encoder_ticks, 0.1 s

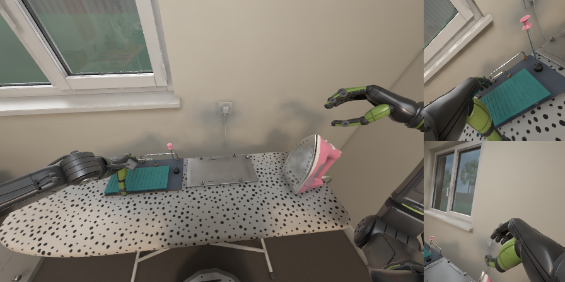R joints 28 38 41 107 91 -94 1, 426 -372 1202, 36 67 -65, 79 15 60, 36, tips 15 22 124, 21 72 125, 4 73 125, -12 73 122, -27 75 109. L joints 67 67 -80 122 44 -66 64, 463 262 940, 0 -1 -100, -100 -1 0, 96, tips 15 21 118, 21 -114 119, 4 -116 120, -13 -116 117, -29 -113 96. Torso joints 459. Base. Head -6 43. Camera 105 -9 1433, 73 -7 -68, -10 -100 0
2368,2479,2511,3268,3083,979,2062,36,15,22,124,21,72,125,4,73,125,-12,73,122,-27,75,109,2807,2811,1142,3435,2546,1302,2776,96,15,21,118,21,-114,119,4,-116,120,-13,-116,117,-29,-113,96,459,0,0,2048,1984,2537

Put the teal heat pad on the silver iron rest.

2368,2479,2511,3268,3083,979,2061,36,15,21,125,21,72,125,4,73,126,-12,74,122,-27,75,109,2774,2797,1131,3427,2481,1326,2802,96,15,21,118,21,-115,119,4,-116,120,-13,-116,116,-29,-113,96,459,0,0,2048,1983,2537
